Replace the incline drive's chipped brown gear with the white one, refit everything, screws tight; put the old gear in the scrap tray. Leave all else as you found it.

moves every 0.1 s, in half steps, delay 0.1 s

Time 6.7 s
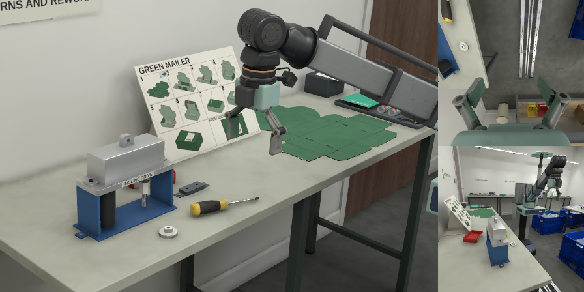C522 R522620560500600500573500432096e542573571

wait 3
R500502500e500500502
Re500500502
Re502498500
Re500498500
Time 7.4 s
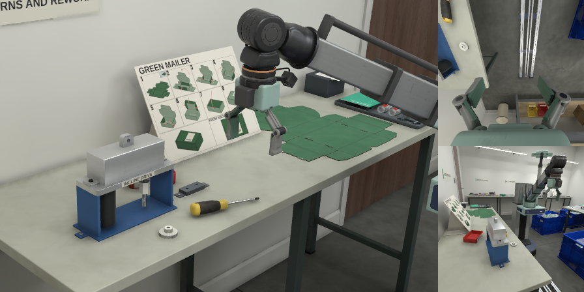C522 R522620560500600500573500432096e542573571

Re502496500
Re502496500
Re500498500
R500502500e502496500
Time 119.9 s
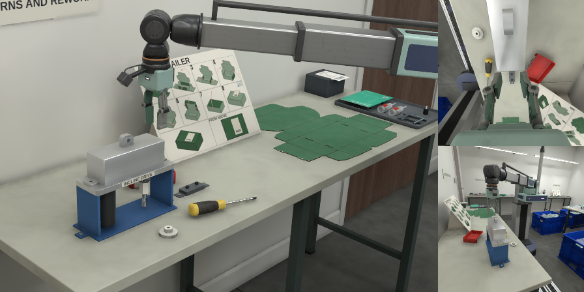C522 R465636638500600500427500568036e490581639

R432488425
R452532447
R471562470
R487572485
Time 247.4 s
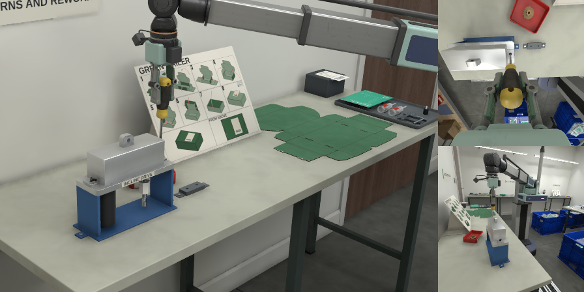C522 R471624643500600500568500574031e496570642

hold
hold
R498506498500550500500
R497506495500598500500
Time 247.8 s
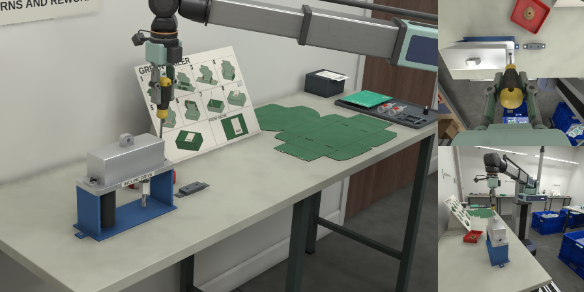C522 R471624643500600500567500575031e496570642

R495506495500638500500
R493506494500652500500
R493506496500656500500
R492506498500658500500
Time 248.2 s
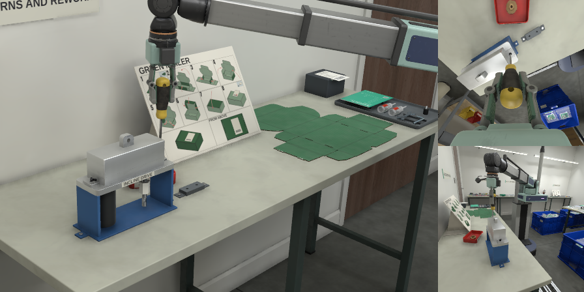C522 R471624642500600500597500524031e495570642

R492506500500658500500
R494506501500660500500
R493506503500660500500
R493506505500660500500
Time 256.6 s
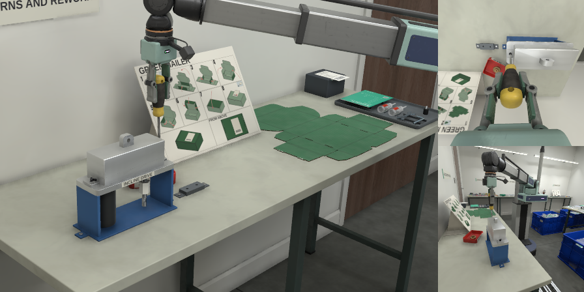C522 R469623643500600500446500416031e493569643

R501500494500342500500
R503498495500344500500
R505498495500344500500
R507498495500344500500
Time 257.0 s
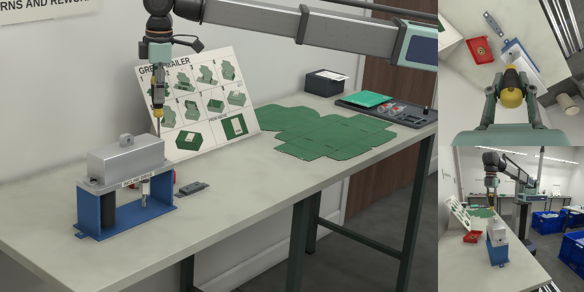C522 R469623642500600500529500404031e493569642

R507500497500344500500
R507500497500344500500
R506500499500344500500
R506500501500342500500
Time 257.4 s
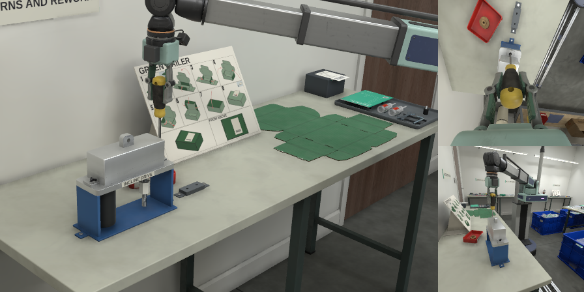C522 R470623642500600500592500461031e494569641

R505500503500342500500
R505500505500342500500
R505500505500352500500
R503506505500392500500
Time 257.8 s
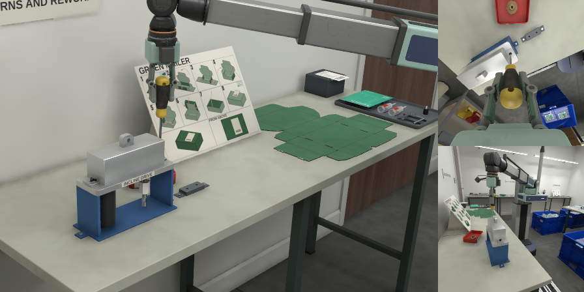C522 R471623642500600500589500545031e495569642

R502514502500446500500
R500514500500524500500
R498510498500588500500
R497506495500632500500
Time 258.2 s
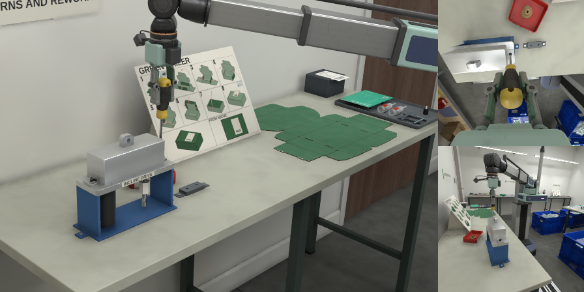C522 R471624642500600500576500566031e496570642

R495506495500650500500
R493506496500656500500
R492506498500658500500
R492506498500658500500
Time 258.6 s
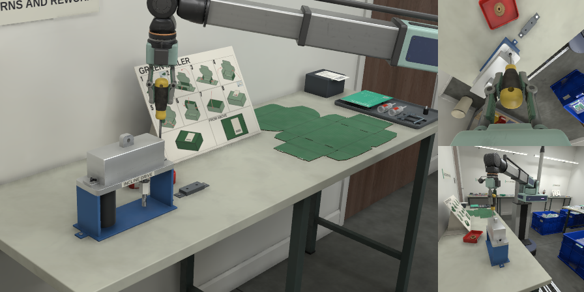C522 R470624642500600500600500492031e495570641

R492506500500660500500
R493506503500660500500
R493506505500660500500
R495506505500658500500
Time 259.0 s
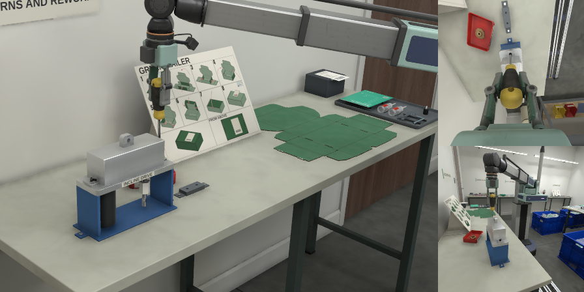C522 R469624642500600500558500418031e494571641

R497506505500658500500
R497506505500658500500
R498506508500660500500
R500506508500660500500
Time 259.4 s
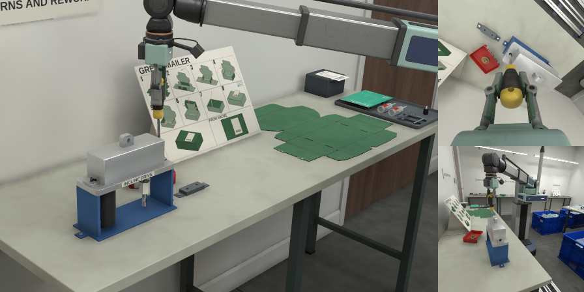C522 R469624643500600500475500403031e493571642

R501506506500660500500
R503506507500660500500
R505506505500658500500
R505506503500658500500
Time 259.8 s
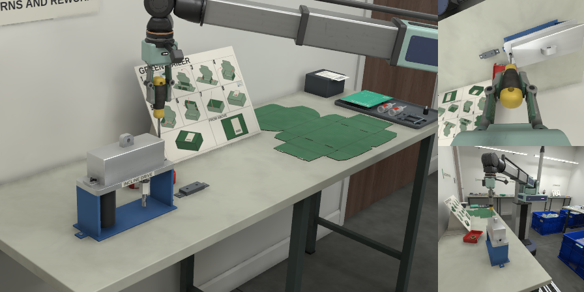C522 R469624644500600500410500457031e493571644

R506506501500658500500
R506506501500660498500
R506506499500652498500
R504498499500612498500
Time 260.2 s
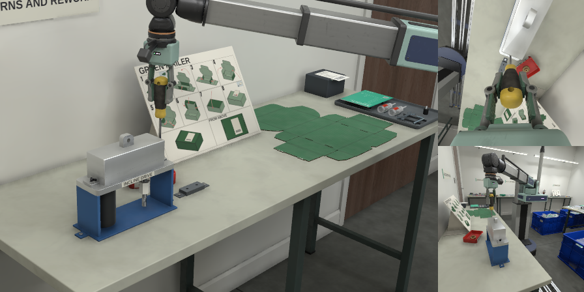C522 R470624644500600500409500541031e494571644

R502492498500556500500
R500490500500478500500
R498490502500414500500
R494496501500370500500
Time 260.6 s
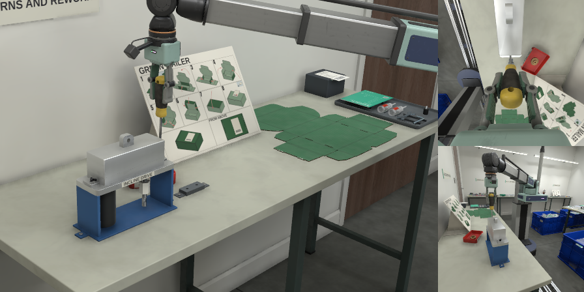C522 R470623644500600500422500562031e495570644

R492500498500352500500
R493500496500346500500
R495500497500344500500
R495500495500344500500
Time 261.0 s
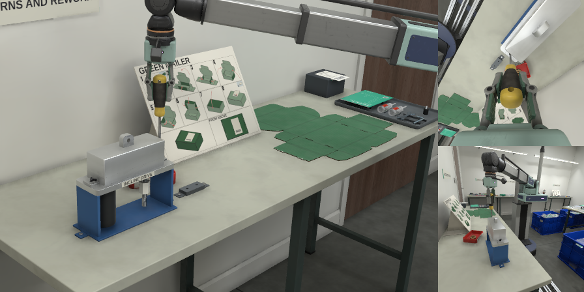C522 R469623644500600500401500487031e494570644

R497500495500344500500
R497500493500344500500
R499500494500344500500
R499500494500344500500
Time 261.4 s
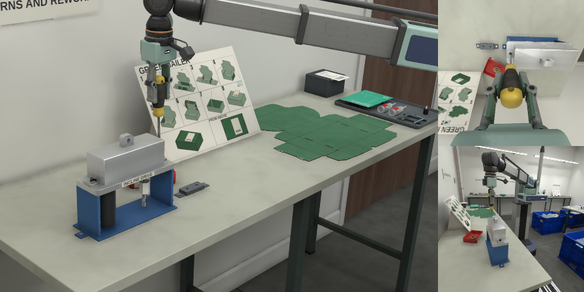C522 R469623643500600500446500416031e493570643

R501498494500344500500
R503498495500342500500
R505498495500342500500
R507500495500342500500
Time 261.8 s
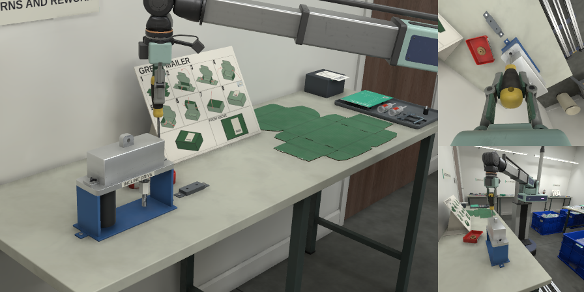C522 R469623642500600500529500404031e493569642

R507500497500344500500
R507500497500344500500
R506500499500344500500
R506500501500344500500
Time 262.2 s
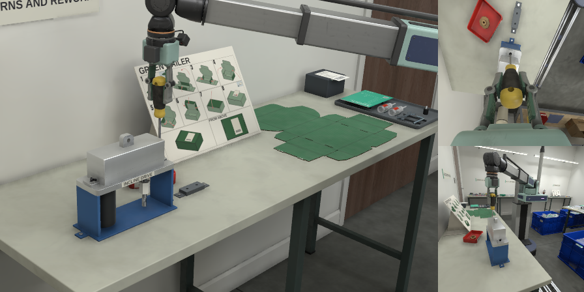C522 R470623642500600500592500461031e494570641

R505500503500344500500
R505500505500344500500
R505500505500350500500
R504506503500390500500
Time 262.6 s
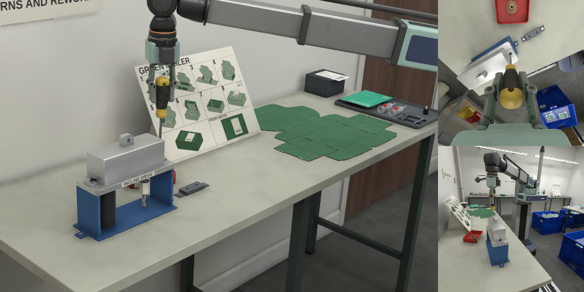C522 R471623642500600500590500545031e495570642

R502512502
R502514500
hold
R500506500500498500500
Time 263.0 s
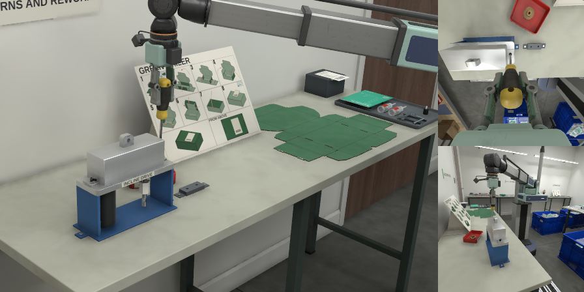C522 R471624643500600500567500574031e496571642

hold
hold
hold
R498506498500546500490
R498506498500590500500
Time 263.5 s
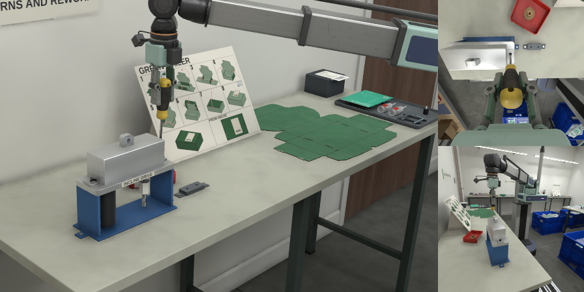C522 R471624643500600500567500574031e496571642

R497506495500628500500
R495506497500642500500
R495506497500646500500
R492506498500648500500
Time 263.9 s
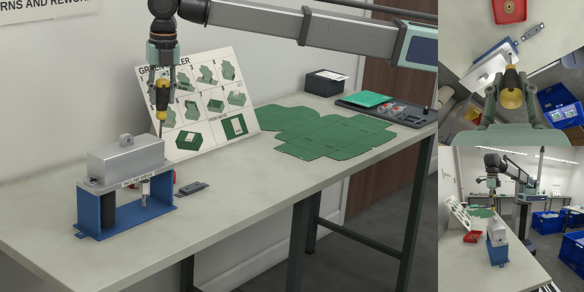C522 R471624642500600500598500518030e496571642

R492506498500648500500
R492506500500648500500
R494506501500648500500
R493506503500648500500
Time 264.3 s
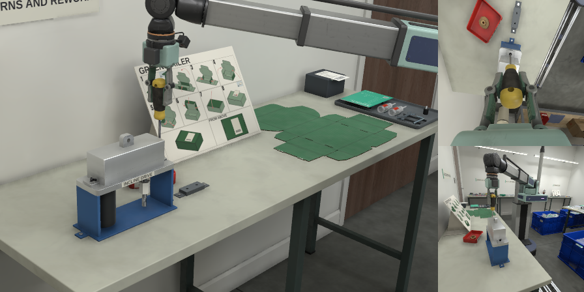C522 R469624642500600500581500442030e494571641

R495506505500648500500
R495506505500648500500
R497506505500648500500
R497506505500646500500
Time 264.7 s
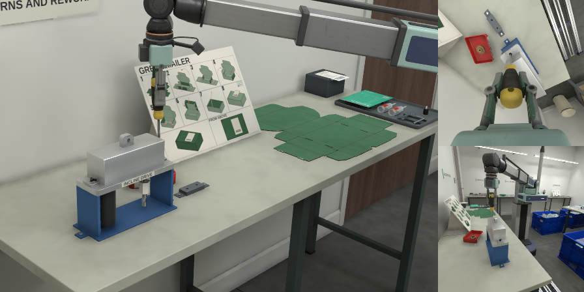C522 R469624642500600500514500401030e493571642

R499506506500632500500
R499506506500614500500
R501506504500602500500
R501506504500596500500
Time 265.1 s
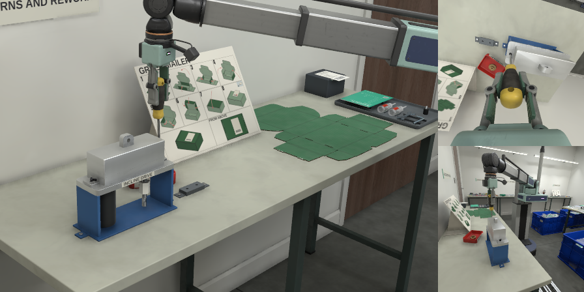C522 R469624643500600500447500415030e493571643

R501506504500596500500
R501506504500596500500
R502506502500596500500
R504508503500594500500
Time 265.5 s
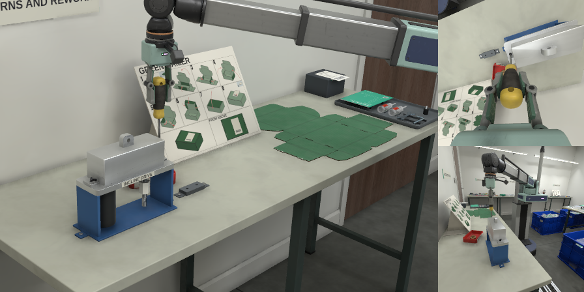C522 R469624644500600500413500452030e493571643

R502508502500578500500
R502508502500560500500
R502508500500546500500
R498500500500490500500
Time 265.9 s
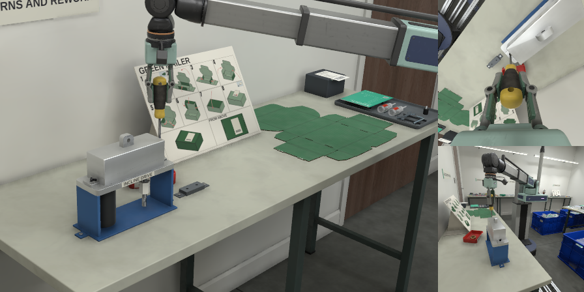C522 R469624644500600500401500487030e494571644

hold
hold
hold
hold
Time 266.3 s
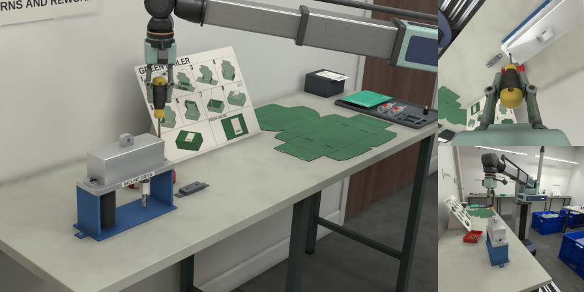C522 R469624644500600500402500481030e494571644

R500486500
R500472500500496500500
R500456500500474500500
R500446500500446500500
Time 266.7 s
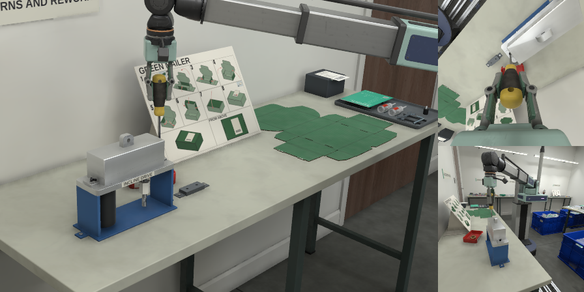C522 R469622644500600500402500479030e494569644

R500438500500410500500
R500430498500384500500
R495424495500366500500
R490420488500358500500
